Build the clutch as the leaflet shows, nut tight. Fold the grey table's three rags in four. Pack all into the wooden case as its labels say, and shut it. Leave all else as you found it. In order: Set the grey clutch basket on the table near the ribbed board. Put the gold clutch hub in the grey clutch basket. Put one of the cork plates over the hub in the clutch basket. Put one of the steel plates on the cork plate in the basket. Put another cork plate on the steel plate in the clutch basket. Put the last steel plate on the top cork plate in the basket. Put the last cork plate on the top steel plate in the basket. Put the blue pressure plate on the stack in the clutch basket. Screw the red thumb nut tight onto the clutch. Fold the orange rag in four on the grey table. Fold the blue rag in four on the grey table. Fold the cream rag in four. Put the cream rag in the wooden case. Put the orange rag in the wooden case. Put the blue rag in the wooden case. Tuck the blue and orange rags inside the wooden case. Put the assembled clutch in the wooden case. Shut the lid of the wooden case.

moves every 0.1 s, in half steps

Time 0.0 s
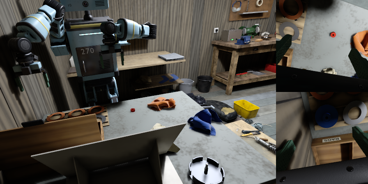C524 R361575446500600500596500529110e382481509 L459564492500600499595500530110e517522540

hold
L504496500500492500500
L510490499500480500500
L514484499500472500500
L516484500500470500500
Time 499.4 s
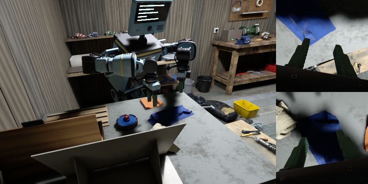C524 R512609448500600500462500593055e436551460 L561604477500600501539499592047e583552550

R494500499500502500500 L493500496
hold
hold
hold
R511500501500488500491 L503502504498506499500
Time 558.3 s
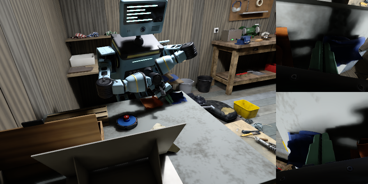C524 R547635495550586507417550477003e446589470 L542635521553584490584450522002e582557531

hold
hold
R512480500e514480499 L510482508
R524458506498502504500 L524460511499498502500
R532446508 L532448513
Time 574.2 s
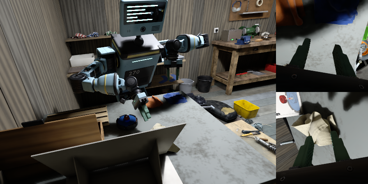C524 R504621428536567435468574559033e408580473 L551595501499598482600500495044e612547557

R501508494502492501500
R502508492500492500500
R502510492500494500500
R501510494500494500500
R501508494502494501500
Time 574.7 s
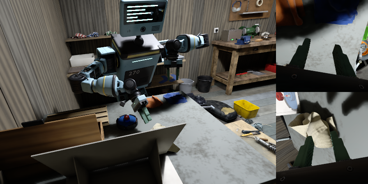C524 R504623426539568438464573557033e408580474 L551595501499598482600500495044e612547557

R501508494502494501500
R502508492500494500500
R502510492500492500500
R500508491502494501500
R501508494502494501500
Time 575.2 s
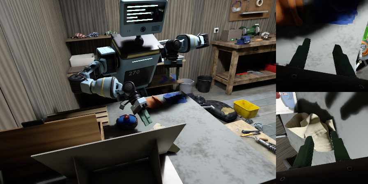C524 R505626424542569441460572556033e407581474 L551595501499598482600500495044e612547557

R501508494500494500500
R501508494500494500500
R502508492502492501500
R504508493e501492498
R504508493500496500500
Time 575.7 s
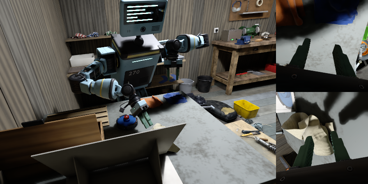C524 R505628422545570444457572554033e407581474 L551595501499598482600500495044e612547557

R506508494
R506508494
R506508494
R506508494
R506508494
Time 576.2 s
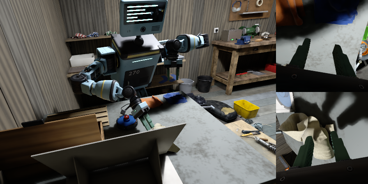C524 R507630420546569445456572554033e409581473 L551595501499598482600500495044e612547557

R507506492
R505506491
R506506494
R506506494
hold
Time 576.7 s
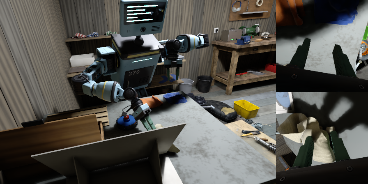C524 R508632418546569444456572554033e411582473 L551595501499598482600500495044e612547557

hold
hold
hold
hold
hold
R500500500500500500490
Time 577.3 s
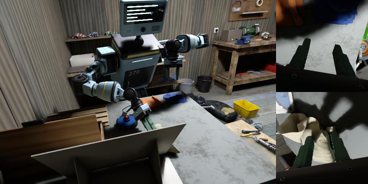C524 R508632418546569444456572554033e411582473 L551595501499598482600500495044e612547557

hold
hold
hold
R500502500500500500492
hold
